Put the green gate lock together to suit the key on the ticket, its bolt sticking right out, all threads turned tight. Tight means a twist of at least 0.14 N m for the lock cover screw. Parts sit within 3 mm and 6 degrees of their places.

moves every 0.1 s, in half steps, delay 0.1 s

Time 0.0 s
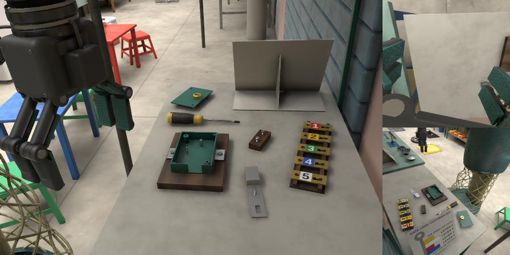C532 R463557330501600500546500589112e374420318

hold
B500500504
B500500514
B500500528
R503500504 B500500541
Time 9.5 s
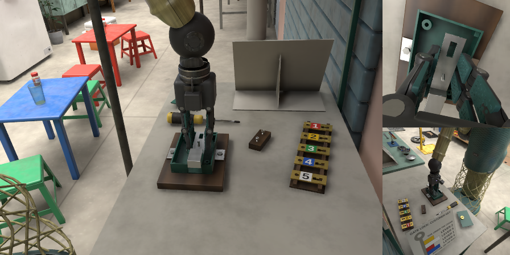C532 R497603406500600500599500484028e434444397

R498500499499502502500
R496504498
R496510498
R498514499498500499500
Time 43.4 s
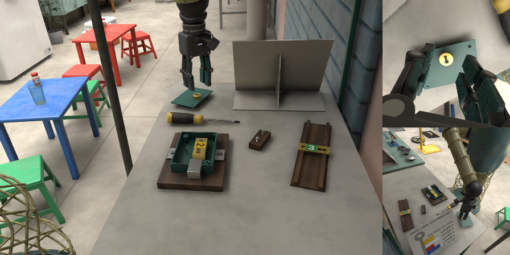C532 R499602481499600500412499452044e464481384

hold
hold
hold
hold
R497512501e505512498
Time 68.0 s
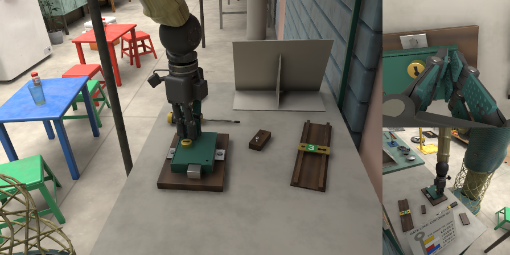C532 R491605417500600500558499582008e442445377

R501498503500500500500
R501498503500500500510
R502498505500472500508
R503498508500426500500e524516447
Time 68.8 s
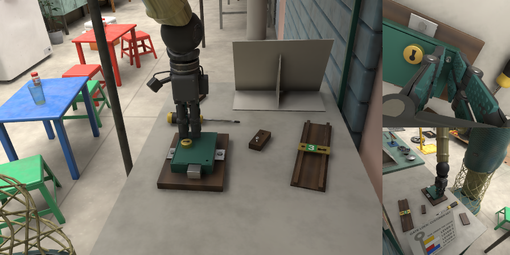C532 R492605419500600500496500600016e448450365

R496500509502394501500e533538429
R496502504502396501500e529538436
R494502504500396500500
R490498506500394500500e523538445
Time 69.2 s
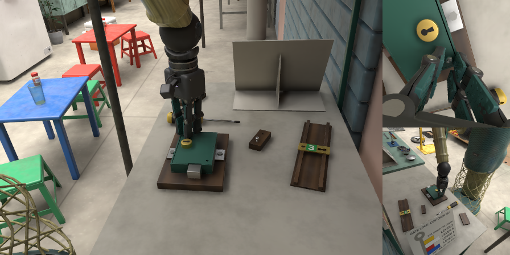C532 R491605421500600500418500558016e456459348

R489498504502394501500e522542442
R492500498502396501500e520540447
R492502498502396501500e517540453
R489502499500396500500e515540456
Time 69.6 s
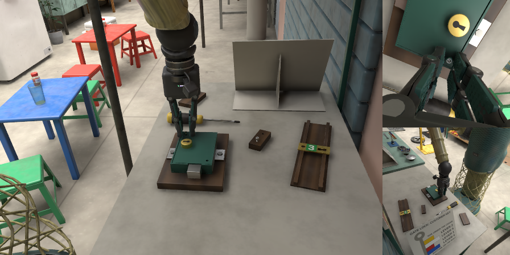C532 R489604421500600500402500481016e460468336

R491500496500394500500e512538457
R493498492502394501500e511534461
R495500493502394501500e510534462
R496500494502396501500e509534464
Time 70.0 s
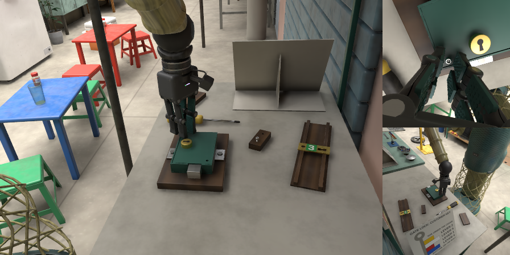C532 R488604420500600500438500421016e461474329

R497500492500396500500
R498500490500396500500e506530470
R499500493502398501500e506534470
R504500493502398501500
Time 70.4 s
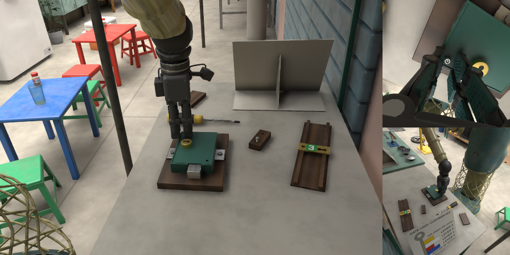C532 R487604418500600500513500401016e463481322

R505500494500418500500e504524479
R501500498500460500500e503516490
R500502500500490500484
hold
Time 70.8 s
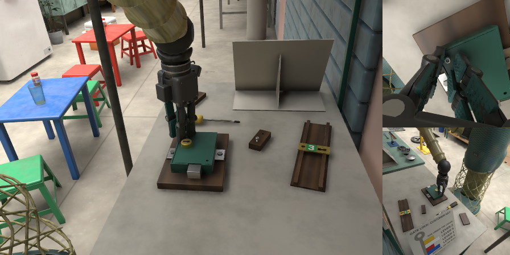C532 R488605417500600500564500423016e463486317

R499500502500500500500
R500498500
R499498502500520500500
R498498504500560500500e497484514
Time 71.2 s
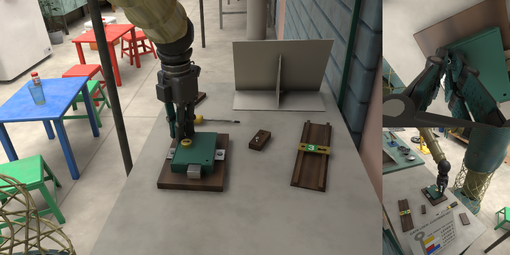C532 R487605417500600500565500424008e463486318

R496498507498590499500e496476521
R498498508498600499500e496472527
R500498509498604499500e495470529
R500498509498604499500e494468530
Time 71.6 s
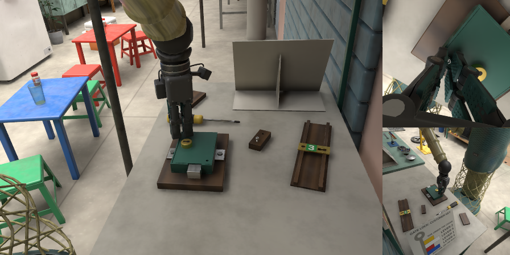C532 R487605419500600500512500401008e463481322

R503498508498606499500e492466534
R504498509498608499500
R505498507499608497500e489464539
R508498506499606497500e488466537
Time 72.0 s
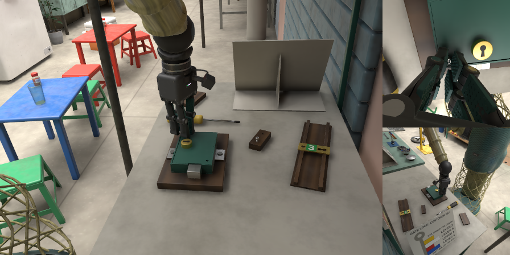C532 R488605420499600500436499423008e462474330

R509498504500606500500e487464540
R509498504498608499500e484460546
R510498503498606499500e482458549
R511498501499606497500e479458552
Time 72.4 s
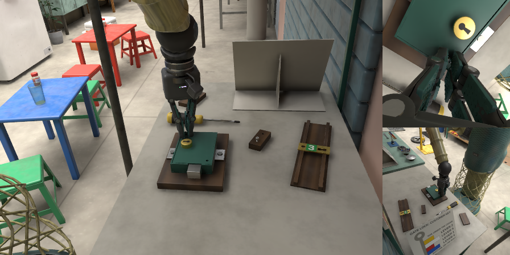C532 R489605421499600500400499493008e459467338

R510498498499606497500e477458555
R508498497498606499500e475458559
R509498496498606499500
R507498495496606498500e471460566
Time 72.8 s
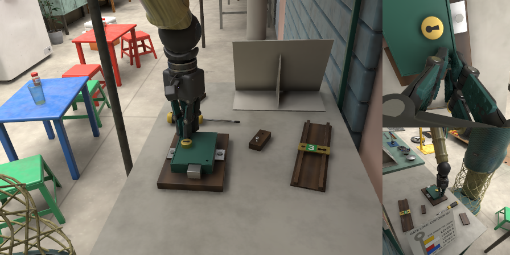C532 R491605421499600501427499568008e455458349

R505498494496606498500e470464565
R504498493498606499500
R502498492498608499500
R499498493498606499500
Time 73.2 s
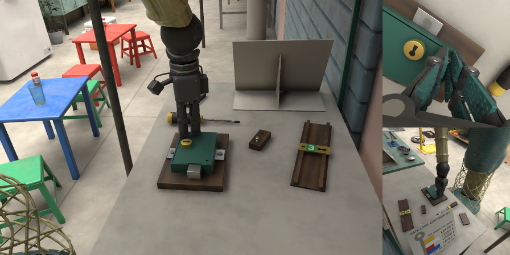C532 R492605419500600501509499600008e447449367

R498498495498592499500e471478559
R499498497498550499500
R502498501500516500500
R502498501500502500500
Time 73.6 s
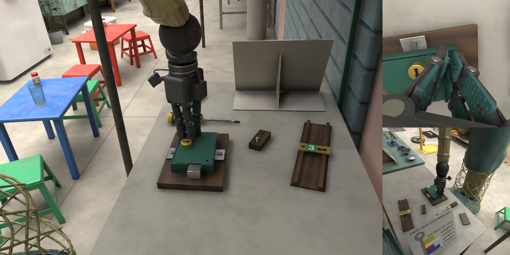C532 R491605417500600500558500582008e444446375

hold
R503498504500486500510
R504498506500446500508
R503498508500408500500
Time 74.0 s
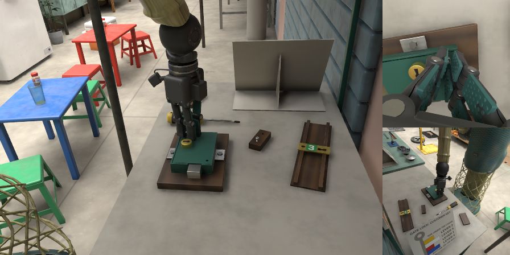C532 R491605417500600500556500583010e444446374

R501500507502394501500e533526429
R498500508502392501500
R498500508502394501500e532534431
R496500509500396500500e531538433
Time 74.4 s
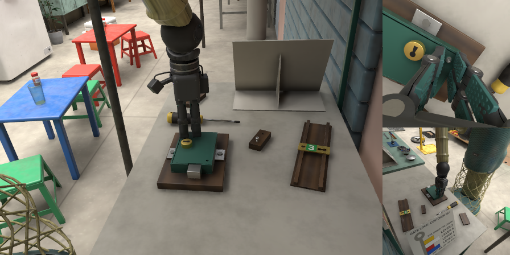C532 R492605419500600500484500599016e450451361

R494500508500394500500e529538436
R493500505502394501500e528540440
R491500504502394501500e524540443
R489500504502394501500e520540447
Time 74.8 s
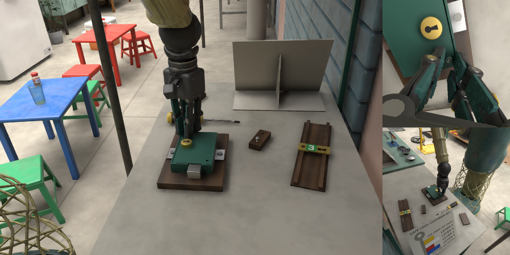C532 R491605421500600500417500556016e456460347

R490500502502396501500e518540451
R491500500500394500500e517540453
R490500497500394500500e515538456
R491500496502394501500e513536460
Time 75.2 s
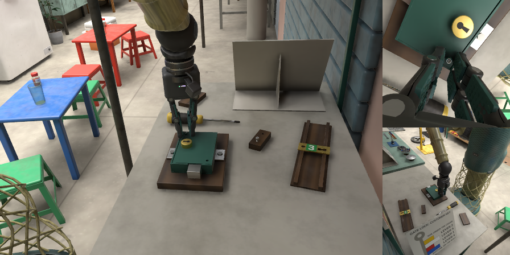C532 R489605421500600500402500479016e460468336

R494500495502396501500e511534461
R495500493502394501500e510536462
R495500493502394501500e509534464
R497500492500396500500e507532468
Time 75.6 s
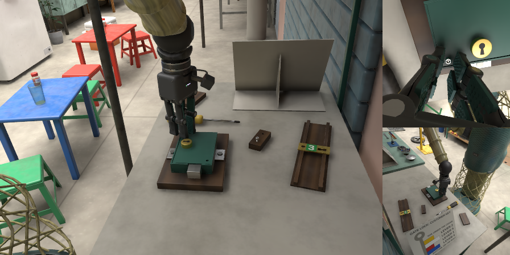C532 R487605420500600500448500414016e462476327

R499500493500398500500
R499502493502398501500e504528473
R502500492502398501500e505530471
R504500493500406500500e504528473
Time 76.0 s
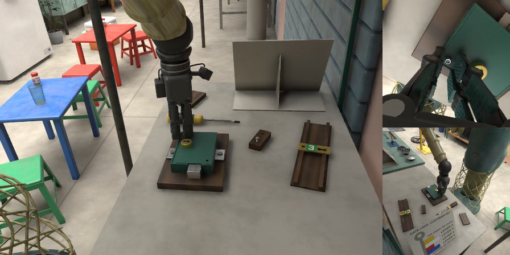C532 R487605418500600500524500403016e463483321

R502500496500442500500e502516487
R500500500500480500484
hold
hold
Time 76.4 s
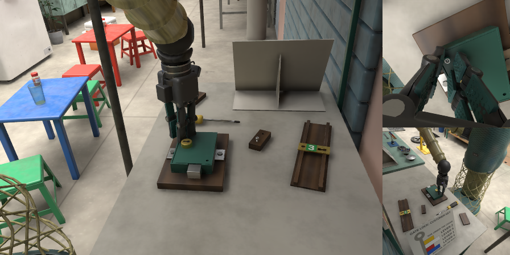C532 R488605417500600500565500424010e464486317

hold
R500500500500508500500
R498500504500544500500
R497500505500582500500e497480519
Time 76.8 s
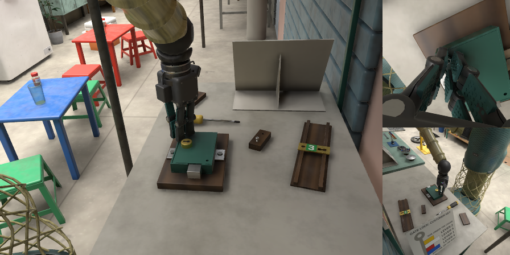C532 R487605417500600500563500422008e463486317

R498500508498598499500
R498500508498600499500e497474528
R500500509498602499500e496476525
R503500508500606500500e494472530
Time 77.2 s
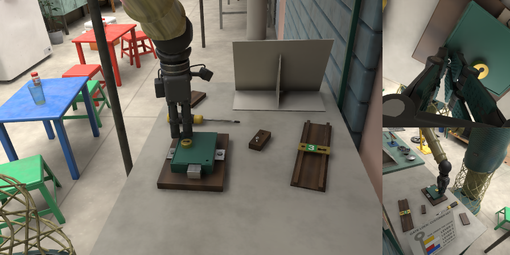C532 R487605419500600500490500401008e463480324

R504500509500606500500
R505500507498608499500e491466536
R507500508498606499500e491468536
R508500506498606499500e488464541
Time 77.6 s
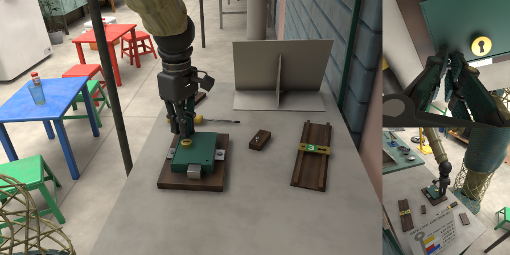C532 R488605421499600500427500431008e462474329

R509500504498608499500e487462545
R510500503498608499500e484460546
R511500501499606497500e482458549
R510500498499604497500e480458550
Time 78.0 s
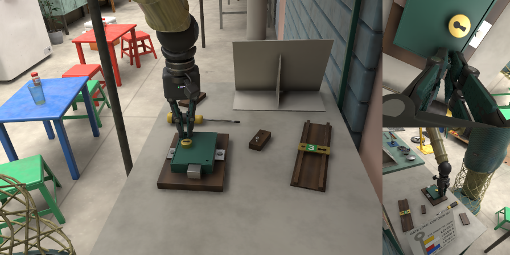C532 R489605421499600500400499506008e459467338

R509500496498606499500e478460554
R509500496498606499500e476460557
R507498495496606498500e473458563
R505498494496604498500
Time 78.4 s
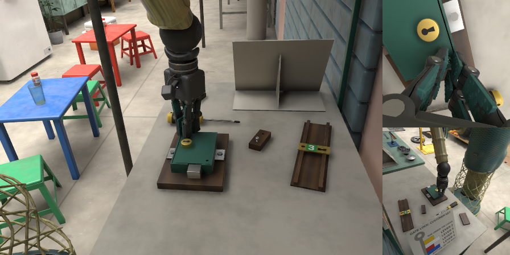C532 R491605420499600501436499577008e455458349

R504498493498606499500
R502500492498608499500e468466569
R499500493498606499500e468470569
R499500493497604501500
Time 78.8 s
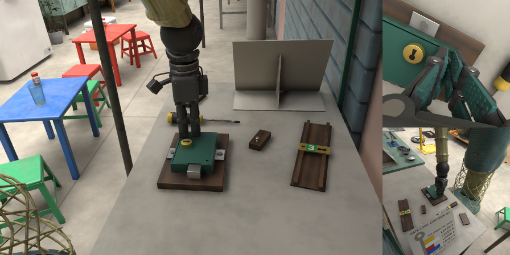C532 R492605419500600501511499599008e449450363

R499500497497570501500
R500498500498526499500
hold
hold
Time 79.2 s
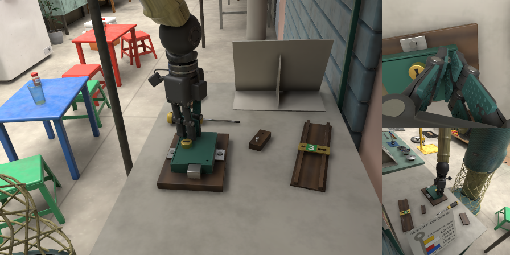C532 R491605417500600500559500581008e444446374

R502498505500454500510
R504498509502410501508e529522436
R502498510502394501500e535530421
R499500506502392501500
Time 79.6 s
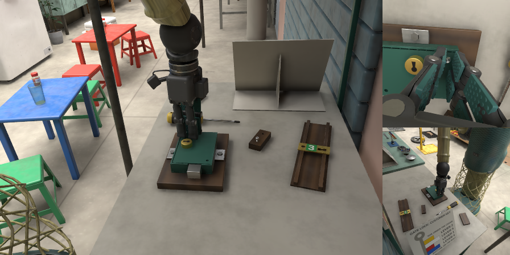C532 R492605418500600500529500596017e447448368

R497500510502394501500
R496500512502394501500e531538437
R496500509500394500500e529540438
R494500504500394500500e525540441
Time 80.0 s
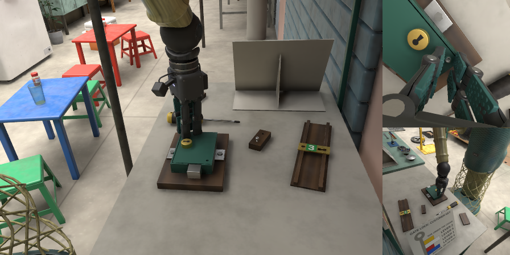C532 R491605421500600500441500581016e455458349

R492500503502396501500
R491500504502394501500
R489502504502394501500e520540452
R490500502502396501500e518542451
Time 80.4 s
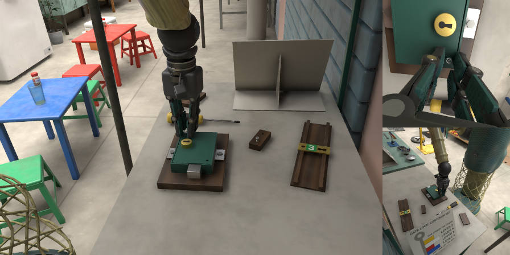C532 R490605421500600500403500523016e458464341

R490500497502394501500e516540454
R491500496500392500500e512536457
R493500496500394500500e511534461
R494500495502394501500e509534464
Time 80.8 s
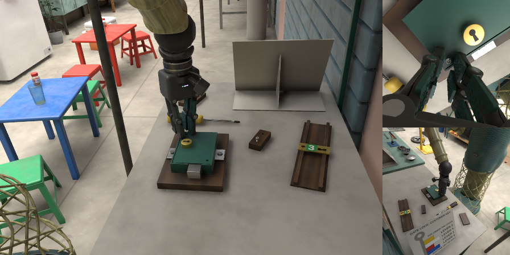C532 R488605421500600500422500437016e462475329

R496500491502394501500e507532463
R496500491502396501500e507532468
R497500492500396500500e506530470
R499500493500398500500
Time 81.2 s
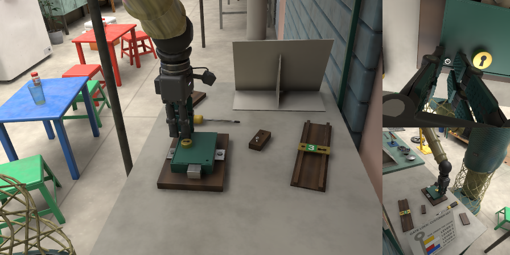C532 R487605419500600500482500402016e463480323

R502500492502400501500e503526477
R504500493502402501500e504528475
R503502495500432500500e504520484
R503500499500474500484
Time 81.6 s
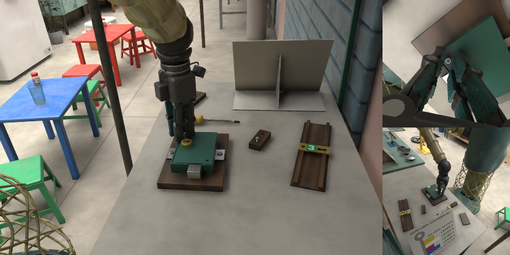C532 R487605417500600500560500420016e464487317

R499500502
hold
hold
R500500500500504500500
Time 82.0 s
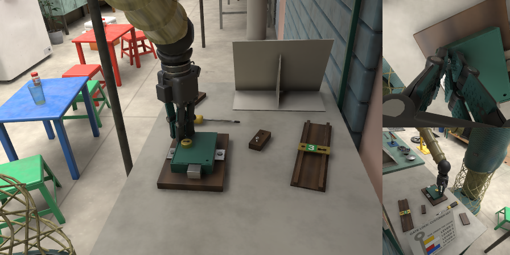C532 R488605417500600500565500424008e464487317

R499500502500536500500
R497500505498576499500e497480519
R496500507498596499500
R498500508498602499500e496474525
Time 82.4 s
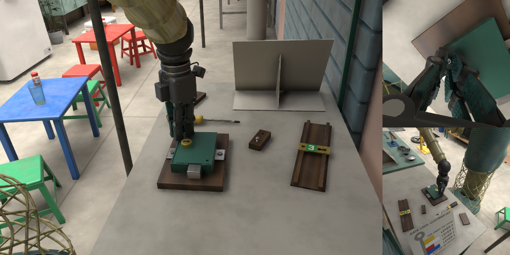C532 R487605418500600500541500409008e464485319

R500500509498602499500e496474527
R500500509500600500500e495472529
R503500508500602500500e494470530
R504500509498604499500e493468532
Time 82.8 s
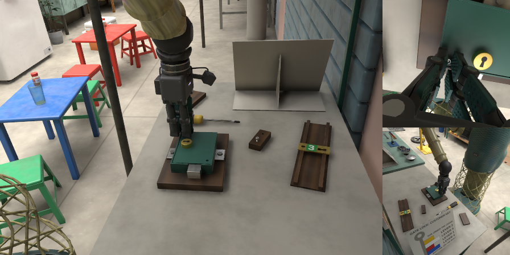C532 R487605420500600500465500406008e463479324

R505500507498606499500e491468536
R508500506498608499500e489464539
R509500504498606499500e489464539
R510500503498606499500e486462542
